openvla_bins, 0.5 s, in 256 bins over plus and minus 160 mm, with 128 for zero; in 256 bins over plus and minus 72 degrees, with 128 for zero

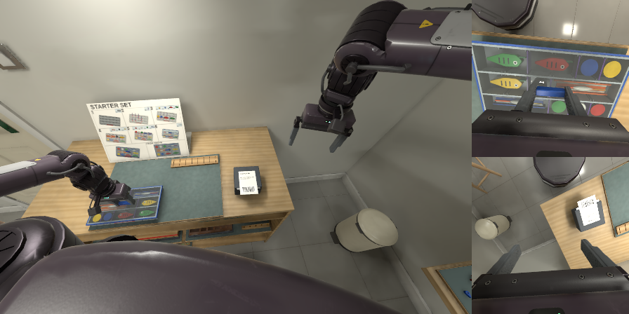R 229 -39 486, 0 60 80, -97 -19 14, 110. L -463 190 674, 0 60 80, -99 9 -7, 50. Base. Camera 1552, 0 -60 -80

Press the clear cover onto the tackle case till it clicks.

129 128 127 128 128 128 255 128 128 128 128 128 128 92 128 128 128
